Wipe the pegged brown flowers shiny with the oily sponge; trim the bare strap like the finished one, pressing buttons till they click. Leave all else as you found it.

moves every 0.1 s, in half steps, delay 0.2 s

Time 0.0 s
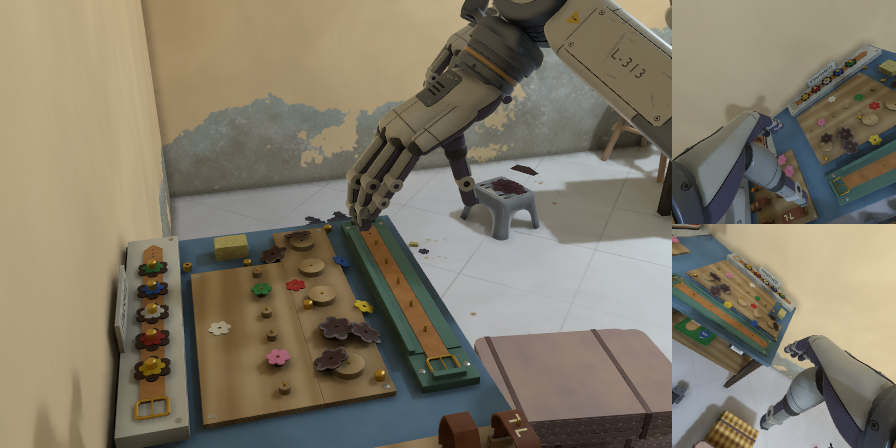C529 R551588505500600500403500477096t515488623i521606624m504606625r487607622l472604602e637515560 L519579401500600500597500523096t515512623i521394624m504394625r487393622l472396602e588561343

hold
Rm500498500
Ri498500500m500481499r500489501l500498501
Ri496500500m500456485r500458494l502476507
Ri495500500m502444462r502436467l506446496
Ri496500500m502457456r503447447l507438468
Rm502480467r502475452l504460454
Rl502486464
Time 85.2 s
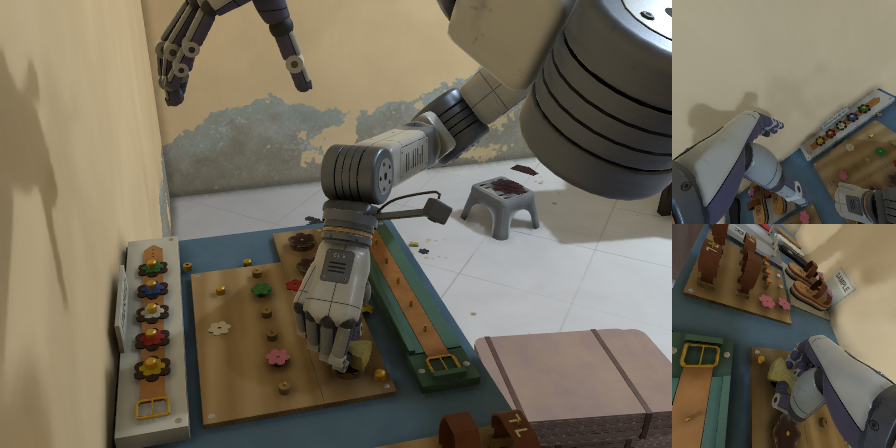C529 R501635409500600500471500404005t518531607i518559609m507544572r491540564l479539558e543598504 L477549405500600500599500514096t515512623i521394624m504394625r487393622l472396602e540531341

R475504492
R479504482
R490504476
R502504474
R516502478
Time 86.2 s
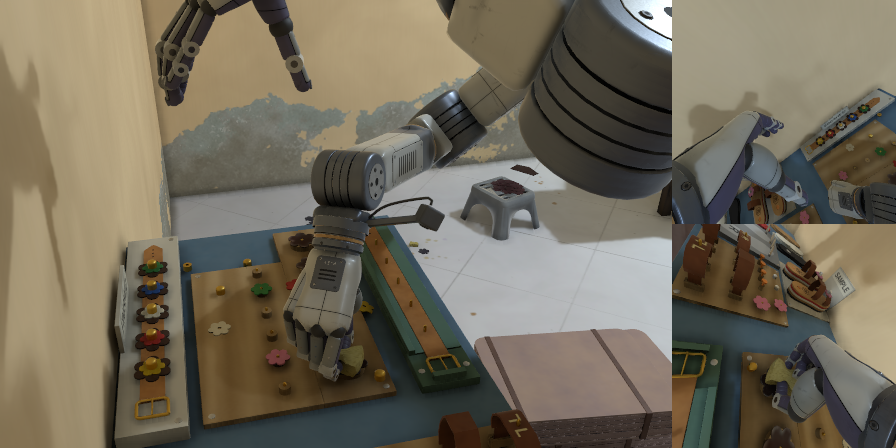C529 R499635405500600500471500404005t517531607i518558609m507544572r491540564l479539558e542598500 L477549405500600500599500514096t515512623i521394624m504394625r487393622l472396602e540531341

R497504528
R486504524
R475504514
R471504505
R475504492
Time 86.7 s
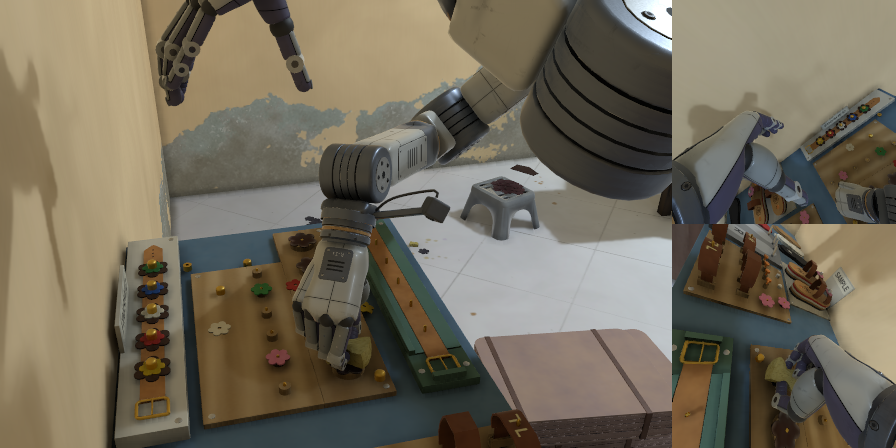C529 R500635409500600500471500404005t518531607i518559609m507544572r491540564l479539558e543598505 L477549405500600500599500514096t515512623i521394624m504394625r487393622l472396602e540531341

R481504481
R492504474
R502504476
R515502480
R524502488
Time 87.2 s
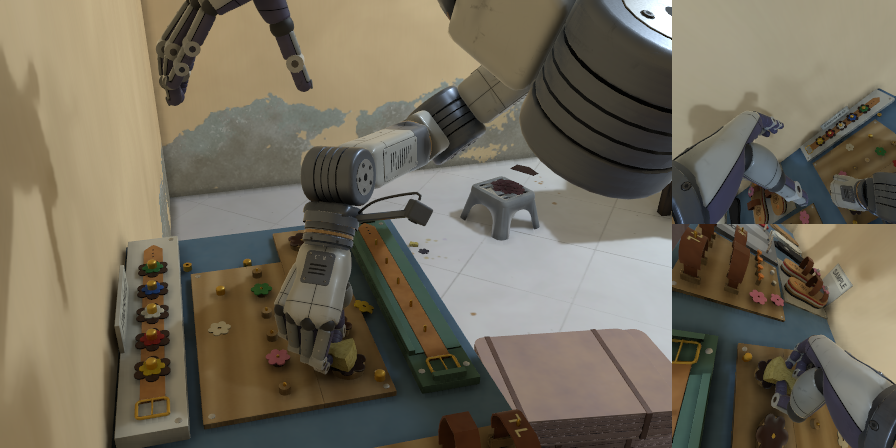C529 R496636407500600500471500404005t518531607i518558609m507544572r491540564l479539558e541597501 L477549405500600500599500514096t515512623i521394624m504394625r487393622l472396602e540531341

R527504496
R525504508
R519504519
R512504526
R498504526
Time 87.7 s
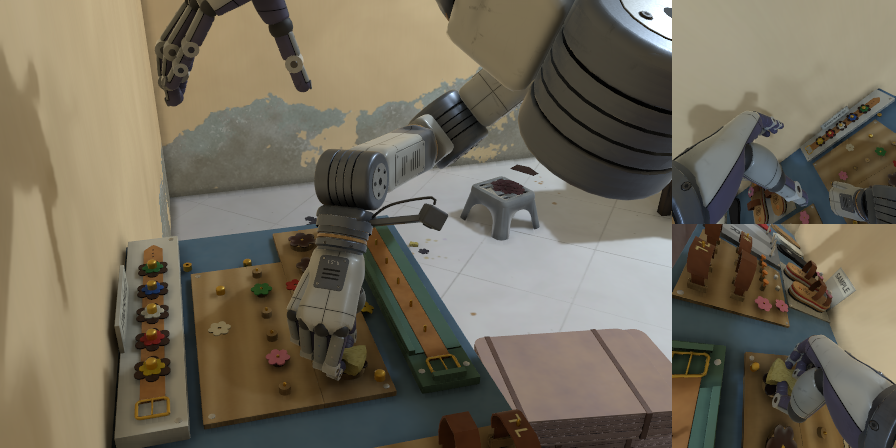C529 R500635405500600500471500404005t517531607i518558609m507544572r491540564l479539558e542598501 L477549405500600500599500514096t515512623i521394624m504394625r487393622l472396602e540531341

R486504524
R475504514
R473504506
R475504492
R481504483
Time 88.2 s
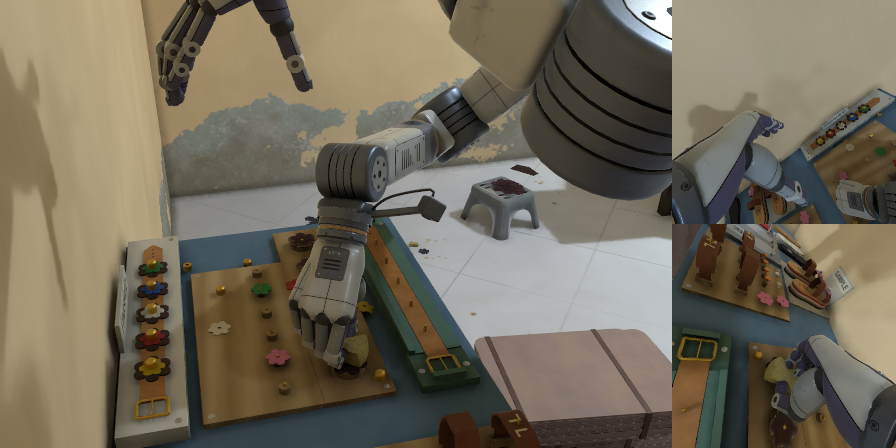C529 R498635410500600500471500404005t518531607i518559609m507544572r491540564l479539558e543598504 L477549405500600500599500514096t515512623i521394624m504394625r487393622l472396602e540531341

R492504476
R502504476
R514502478
R523502486
R527504496
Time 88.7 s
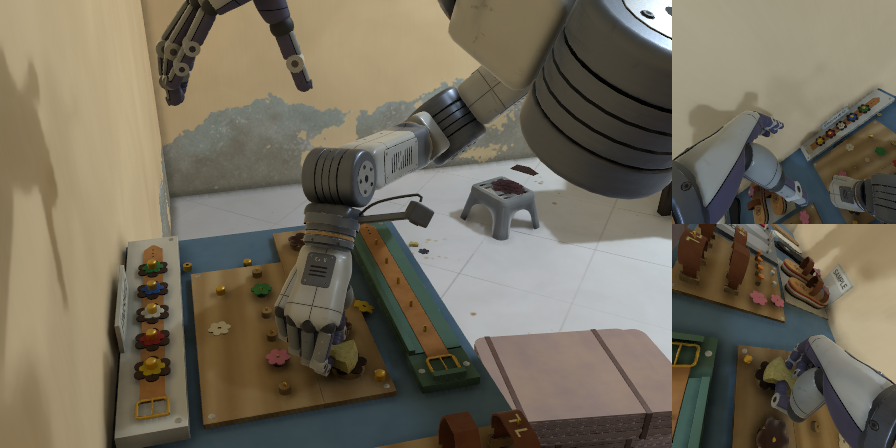C529 R496636406500600500471500404005t518531607i518558609m507544572r491540564l479539558e541597500 L477549405500600500599500514096t515512623i521394624m504394625r487393622l472396602e540531341

R525504508
R519504519
R512504526
R500504524
R493504519
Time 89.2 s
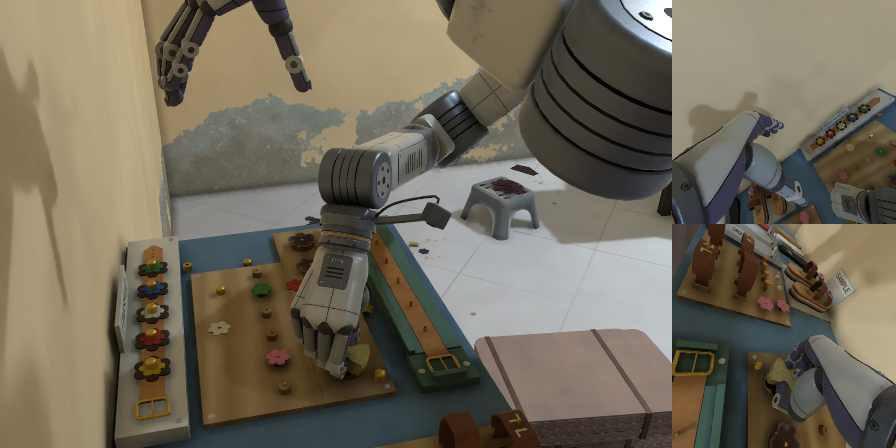C529 R501635407500600500471500404005t517531607i518559609m507544572r491540564l479539558e543599503 L477549405500600500599500514096t515512623i521394624m504394625r487393622l472396602e540531341

R489504514
hold
R495504507
hold
hold
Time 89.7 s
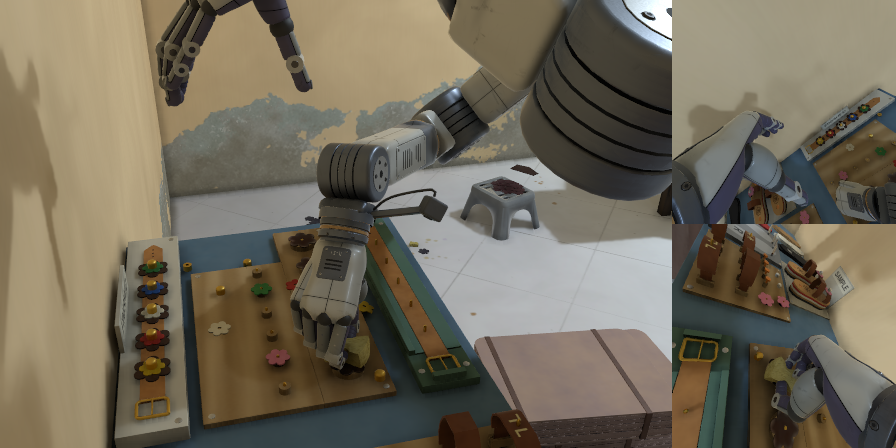C529 R500635410500600500471500404005t518531607i518559609m507544572r491540564l479539558e543598505 L477549405500600500599500514096t515512623i521394624m504394625r487393622l472396602e540531341

hold
R497496506
R497486508
R497482520
R495482532
R492488545
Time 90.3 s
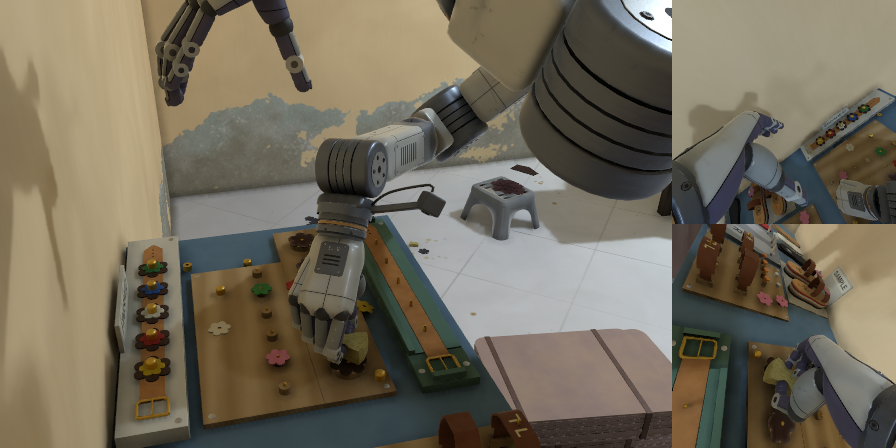C529 R499633412500600500471500404005t518531607i518559609m507544572r491540564l479539558e543597506 L477549405500600500599500514096t515512623i521394624m504394625r487393622l472396602e540531341

R491496551
R495508544
R495514532500498500500
R497518516
R501518506
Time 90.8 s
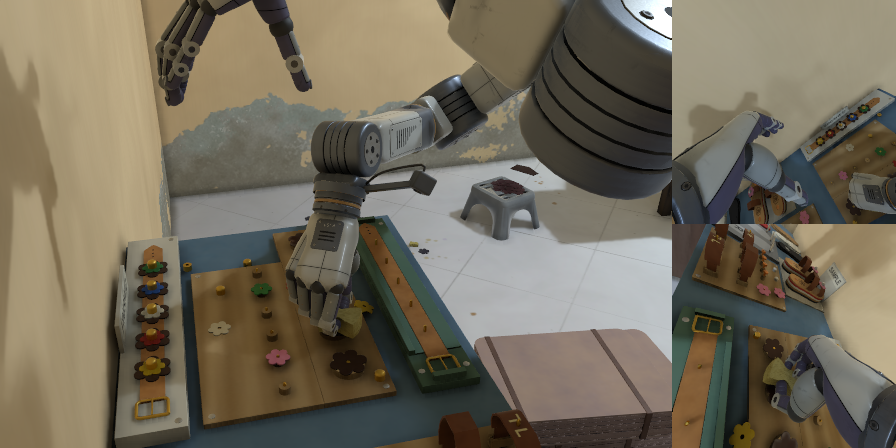C529 R498633422500600500471500404005t518531607i518559609m507544572r491540564l479539558e545596515 L477549405500600500599500514096t515512623i521394624m504394625r487393622l472396602e540531341

R516516503
R527512507502500500500
R520510515
R504508525
R481508527
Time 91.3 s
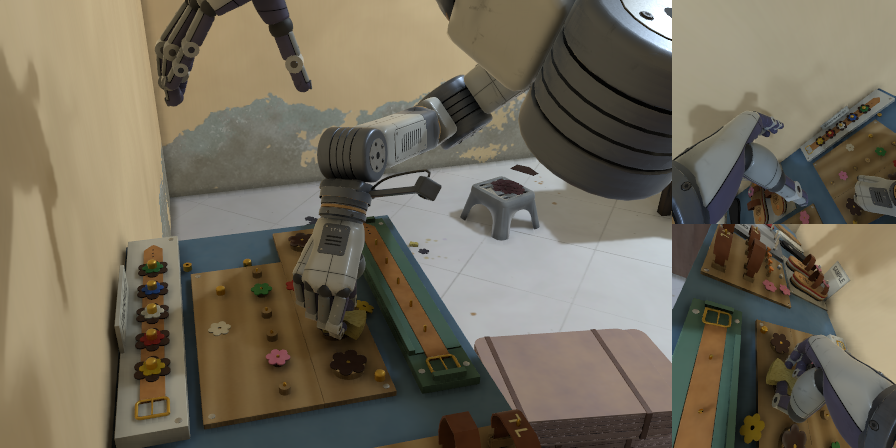C529 R501635424499600500471500404005t517531607i518559609m507544572r491540564l479539558e547597517 L477549405500600500599500514096t515512623i521394624m504394625r487393622l472396602e540531341

R465508525
R457506515
R455506505
R465506492
R479506482
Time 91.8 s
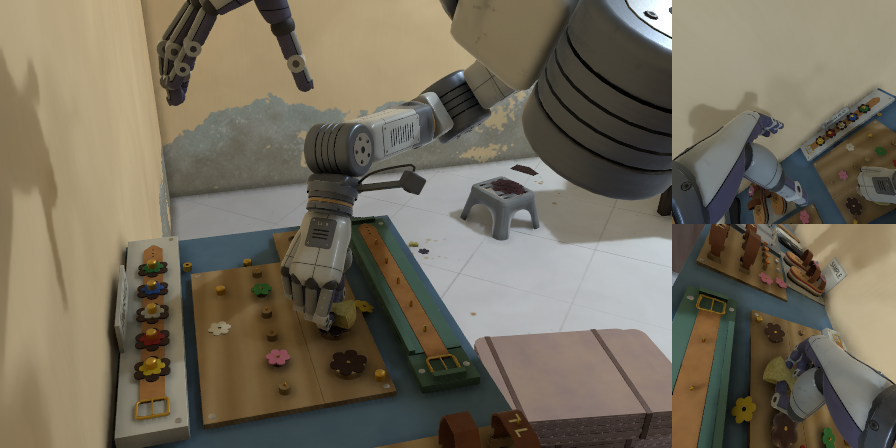C529 R494635428500600500472500404005t519531607i518558608m507544572r491540564l479539558e546595517 L477549405500600500599500514096t515512623i521394624m504394625r487393622l472396602e540531341

R500506476
R517506472
R534506477
R545504485
R545504497
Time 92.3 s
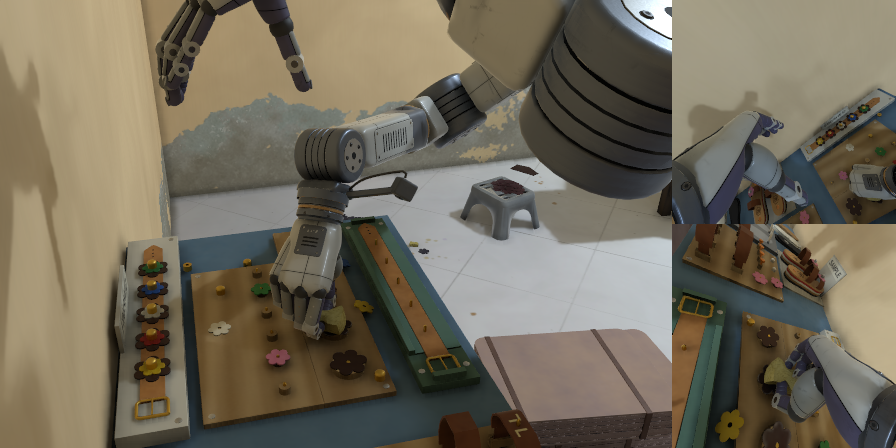C529 R494636423500600500471500404005t517531607i518558609m507544572r491540564l479539558e544596514 L477549405500600500599500514096t515512623i521394624m504394625r487393622l472396602e540531341

R537506510
R521506522
R501506529
R481506527
R465506525
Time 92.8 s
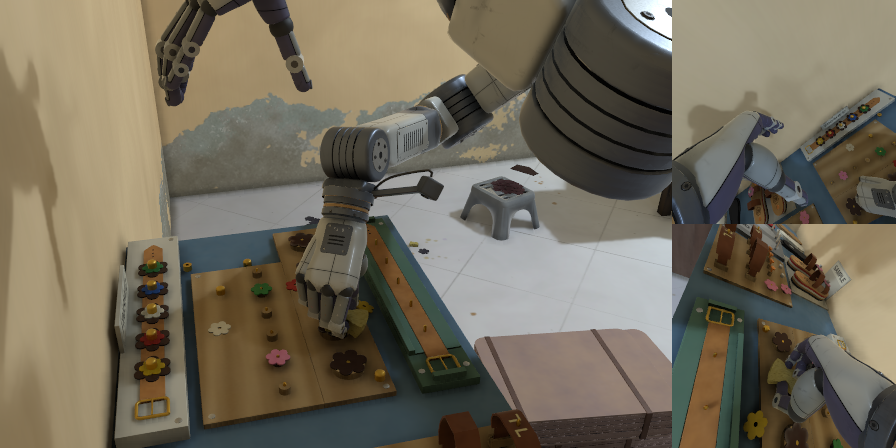C529 R501636425499600500472500404005t517531607i518559609m507544572r491540564l479539558e547597517 L477549405500600500599500514096t515512623i521394624m504394625r487393622l472396602e540531341

R457506515
R455506503
R465506490
R479506482
R500506476
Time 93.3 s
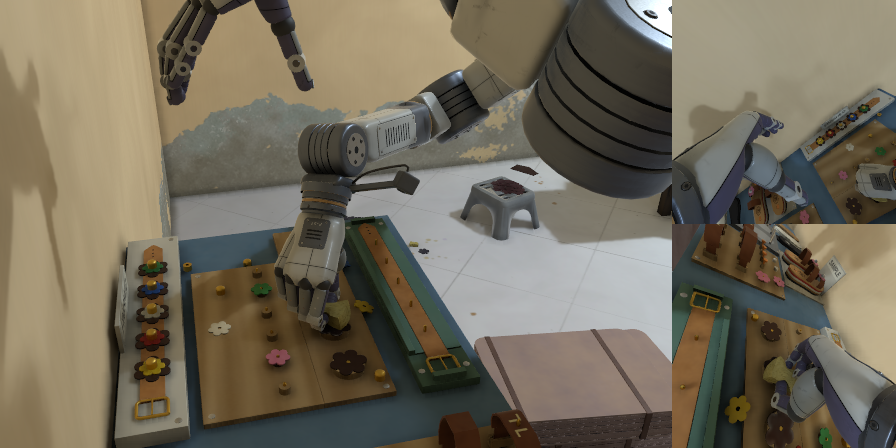C529 R493635428500600500472500404005t519531607i518558608m507544572r491540564l479539558e546595517 L477549405500600500599500514096t515512623i521394624m504394625r487393622l472396602e540531341

R519506473
R536504478
R545504485e511506508
R543506497
R537506510
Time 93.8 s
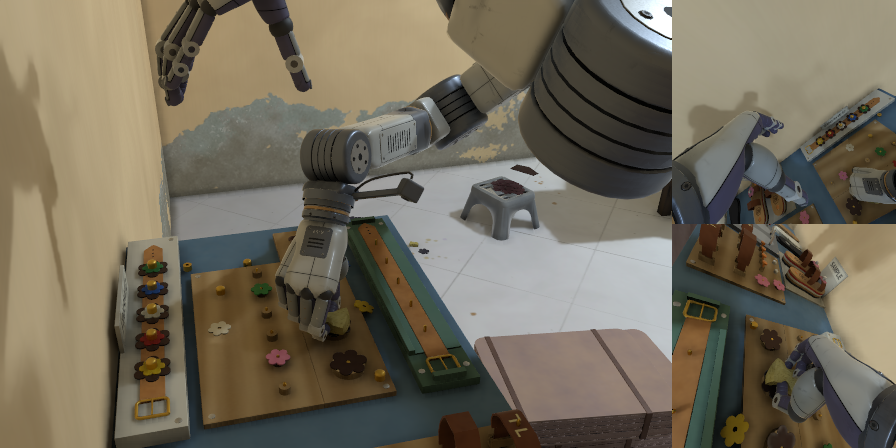C529 R496636423500600500471500404005t517531607i518558609m507544572r491540564l479539558e545596514 L477549405500600500599500514096t515512623i521394624m504394625r487393622l472396602e540531341

R521506522
R502504527
R481506527
R465506527
R461506516
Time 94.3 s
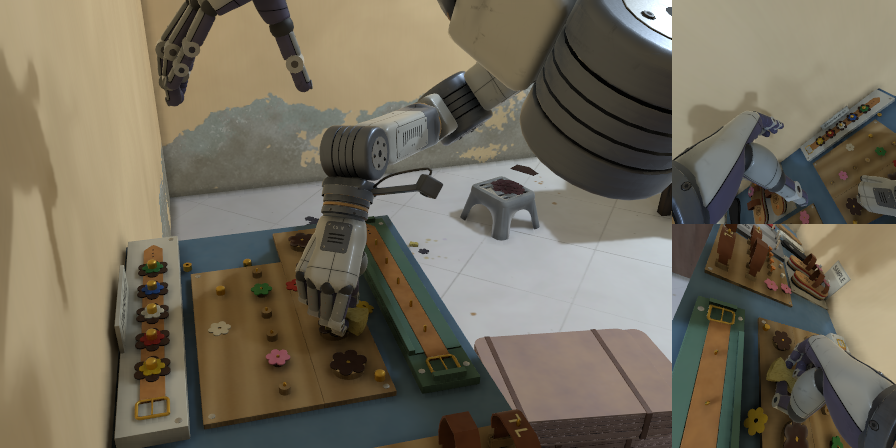C529 R500636426500600500472500404005t518531607i518559609m507544572r491540564l479539558e547596518 L477549405500600500599500514096t515512623i521394624m504394625r487393622l472396602e540531341

R464506506
R473506504
R481506503
hold
R493506503
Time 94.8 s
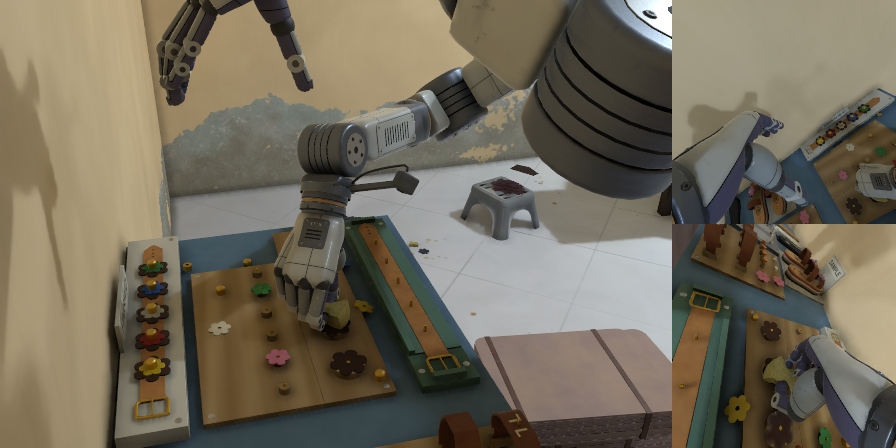C529 R493636428500600500472500404005t519531607i518558608m507544572r491540564l479539558e545594518 L477549405500600500599500514096t515512623i521394624m504394625r487393622l472396602e540531341

hold
hold
R495496503
R495486505
R497482520
R499480532t499501499
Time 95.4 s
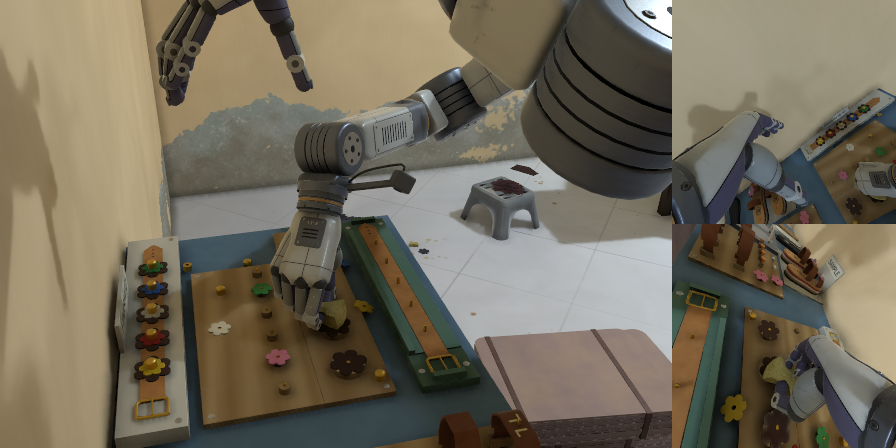C529 R493635428500600500472500404005t518531607i518559609m507544572r491540564l479539558e545594518 L477549405500600500599500514096t515512623i521394624m504394625r487393622l472396602e540531341

R500486547
R502496551500502500500
R501506545
R499514532
R499518518
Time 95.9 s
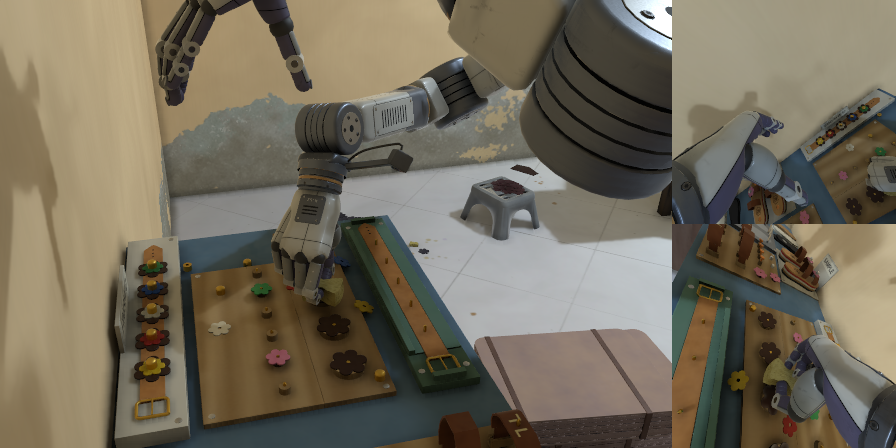C529 R492632439500600500471500404006t518531607i518559609m507544572r491540564l479539558e548591526 L477549405500600500599500514096t515512623i521394624m504394625r487393622l472396602e540531341

R503518507
R514514502
R524512504
R522508514
R511508522500500498500
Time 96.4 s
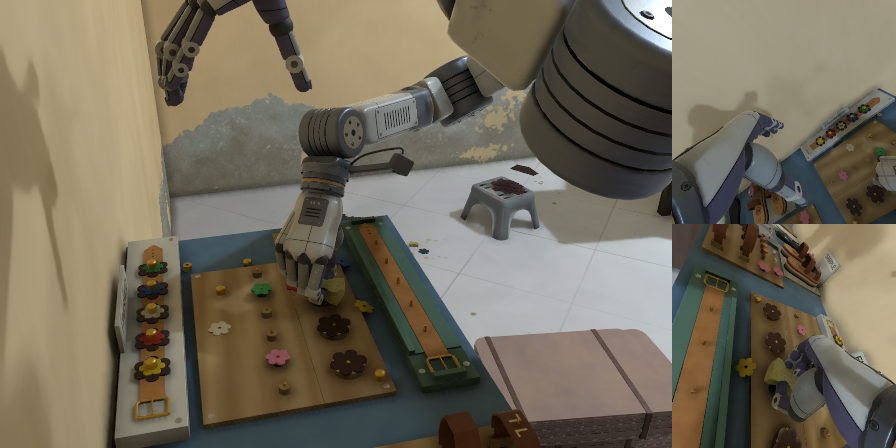C529 R494635441499600500471500404005t517531607i518559609m507544572r491540564l479539558e550592529 L477549405500600500599500514096t515512623i521394624m504394625r487393622l472396602e540531341

R493506527
R479506527
R468506519
R464506508
R466506494
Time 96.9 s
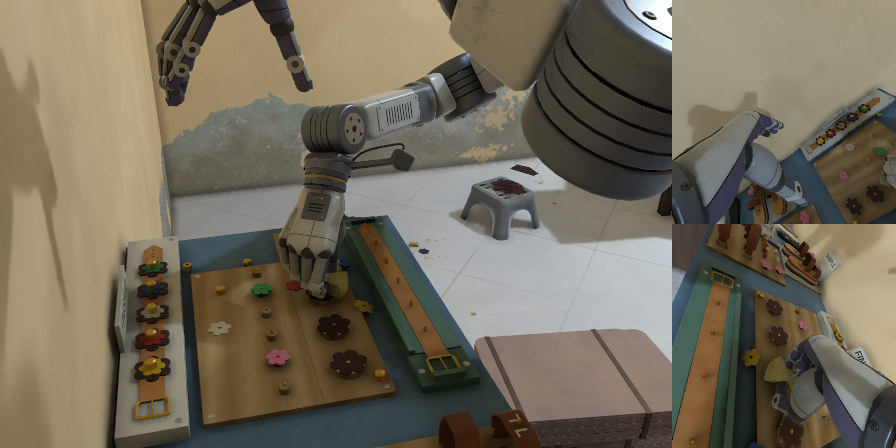C529 R493635446500600500471500404005t518531607i518559608m507544572r491540564l479539558e551591531 L477549405500600500599500514096t515512623i521394624m504394625r487393622l472396602e540531341

R474506484
R490506476
R507504473
R522504477
R531504483
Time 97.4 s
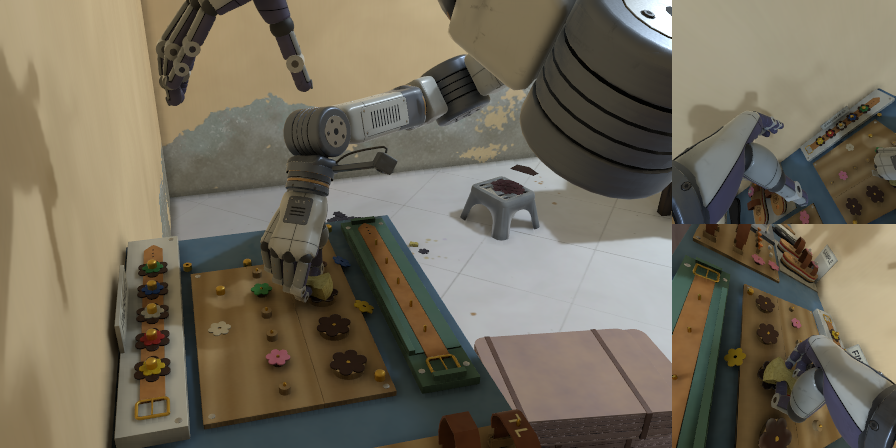C529 R489636443500600500470500404005t518531606i518558609m507544572r491540564l479539558e548591526 L477549405500600500599500514096t515512623i521394624m504394625r487393622l472396602e540531341

R536504494
R534504504
R524506516
R512506526
R493504527
